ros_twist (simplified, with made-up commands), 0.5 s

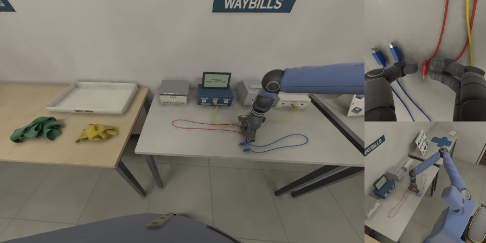R 673 -256 11, 0 -3 -100, 100 8 -1, 25, tips 0 -27 157, 15 21 159, -15 21 158. Base. Camera 134 12 637, 66 16 -73, 22 -97 0

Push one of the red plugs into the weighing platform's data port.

twist: {linear: {x: -0.001, y: 0.001, z: -0.020}, angular: {x: 0.00, y: 0.00, z: 0.00}}
gripper: {position: 0.028}
thumb: {thumb_x: 0.000, thumb_y: 0.001, thumb_z: 0.004}
index: {index_x: 0.000, index_y: 0.009, index_z: 0.004}
middle: {middle_x: 0.000, middle_y: 0.009, middle_z: 0.004}
cmd_vel: {linear: {x: 0.000, y: 0.000}, angular: {z: 0.000}}
